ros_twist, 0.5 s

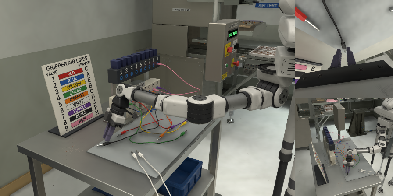R 895 212 46, 30 31 -90, -74 67 -2, 17. Base. Camera 346 1189 652, 32 -88 -35, -94 -34 0

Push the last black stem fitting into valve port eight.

twist: {linear: {x: -0.003, y: 0.000, z: -0.044}, angular: {x: 0.00, y: 0.00, z: -0.08}}
gripper: {position: 0.017}
cmd_vel: {linear: {x: 0.000, y: 0.000}, angular: {z: 0.000}}
